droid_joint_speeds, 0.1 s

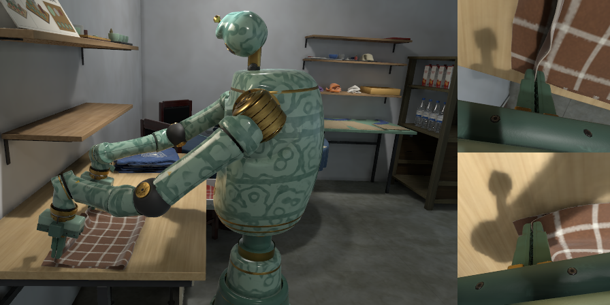R joints 58 14 -59 52 69 -84 -35, 610 -168 838, 22 2 -97, -97 0 -22, 2. L joints 52 13 -50 58 63 -92 -30, 592 160 836, 21 0 -98, -98 -1 -21, 2. Torso joints 388. Base. Camera 143 1056 1397, -3 -97 -26, -100 2 5

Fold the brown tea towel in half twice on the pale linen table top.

[0.12, -0.23, 0.02, -0.55, 0.02, 0.15, -0.31, 1.00, 0.14, -0.16, 0.00, -0.44, 0.02, 0.11, -0.22, 0.99, 0.000, 0.000, 0.000, 0.00]
